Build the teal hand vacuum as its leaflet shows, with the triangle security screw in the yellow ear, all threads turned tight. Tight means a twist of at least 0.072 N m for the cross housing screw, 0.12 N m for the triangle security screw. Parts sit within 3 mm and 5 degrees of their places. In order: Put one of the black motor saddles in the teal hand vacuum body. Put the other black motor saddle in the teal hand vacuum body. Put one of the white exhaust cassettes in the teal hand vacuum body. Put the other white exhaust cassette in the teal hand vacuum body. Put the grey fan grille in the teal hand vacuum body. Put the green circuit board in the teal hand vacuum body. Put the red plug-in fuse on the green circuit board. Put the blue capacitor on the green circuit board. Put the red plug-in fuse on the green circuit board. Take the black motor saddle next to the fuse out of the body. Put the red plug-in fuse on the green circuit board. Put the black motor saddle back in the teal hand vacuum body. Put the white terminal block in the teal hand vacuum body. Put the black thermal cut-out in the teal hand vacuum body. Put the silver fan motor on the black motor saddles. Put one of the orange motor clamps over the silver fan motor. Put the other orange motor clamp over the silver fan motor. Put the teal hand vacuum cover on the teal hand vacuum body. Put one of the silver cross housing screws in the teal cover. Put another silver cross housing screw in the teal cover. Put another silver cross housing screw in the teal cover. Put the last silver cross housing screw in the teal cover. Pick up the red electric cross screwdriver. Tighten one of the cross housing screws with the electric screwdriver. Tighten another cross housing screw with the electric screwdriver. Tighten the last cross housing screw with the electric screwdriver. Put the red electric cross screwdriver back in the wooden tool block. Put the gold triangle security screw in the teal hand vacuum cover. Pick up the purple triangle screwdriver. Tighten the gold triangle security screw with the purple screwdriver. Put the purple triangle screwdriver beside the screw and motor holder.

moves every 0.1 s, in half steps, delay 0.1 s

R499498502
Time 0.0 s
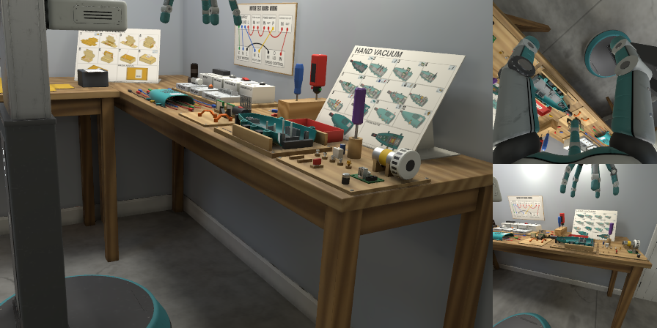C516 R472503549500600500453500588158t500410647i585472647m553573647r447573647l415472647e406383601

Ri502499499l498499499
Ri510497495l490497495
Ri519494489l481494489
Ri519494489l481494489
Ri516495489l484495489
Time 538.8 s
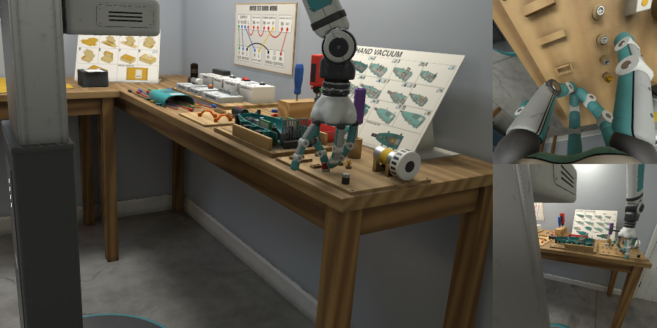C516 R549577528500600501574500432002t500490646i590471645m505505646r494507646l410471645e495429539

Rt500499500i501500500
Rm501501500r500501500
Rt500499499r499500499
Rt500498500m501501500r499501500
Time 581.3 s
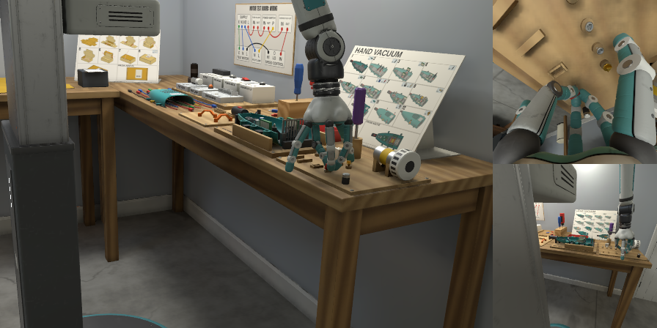C516 R549578526510598485551482416005t500497642i589471645m506513649r494513649l411471646e494427543

Rm500499500r500499500
Rm499499499r501499499
hold
Rt500501500
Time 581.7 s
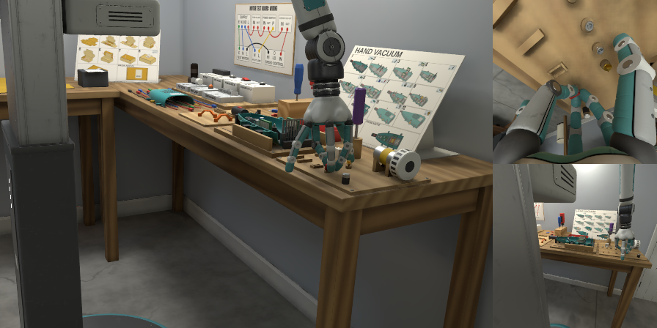C516 R549578526510598485551482416008t500495642i589471645m507514649r493514649l411471646e494427543

Rr502498499
Rr502497499
Rt500501499
Rr502497498
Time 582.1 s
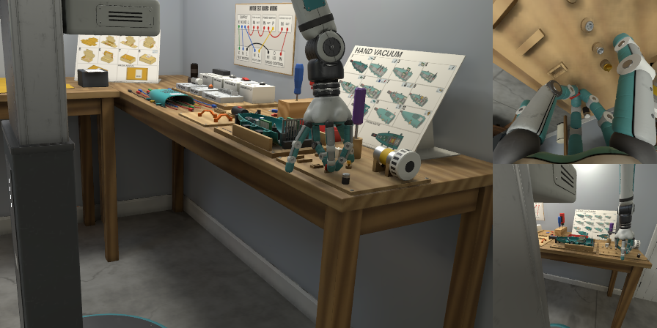C516 R549578526510598485551482416008t500496642i589471645m507514649r493514649l411471646e494427543

Rr502496498
R497498501t500502499
R496498502
Rr503496497
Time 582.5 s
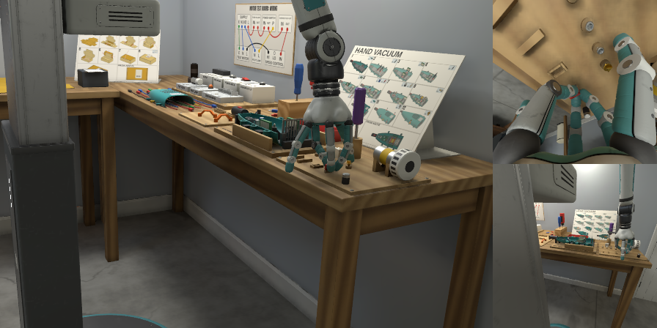C516 R549578527510598485551482416007t500496642i589471645m507514649r493513649l411471646e494427543

R496498502m499498499
hold
Rm498497499
R497498501r503496498
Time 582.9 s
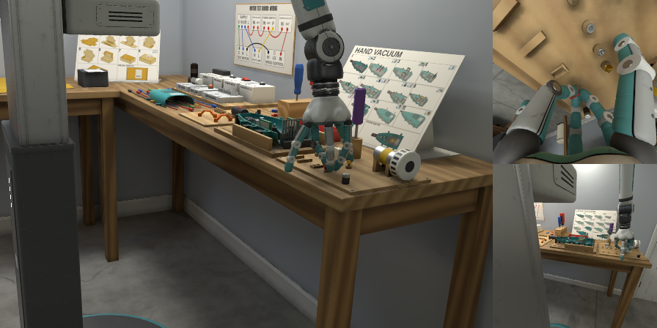C516 R548578527510598485551482416007t500496642i589471645m507514649r493513648l411471646e494426543

Rm498497498r503495498
Rt500503499
Rm498497498
Rm497496498r504495497
Rt500502498r504496497
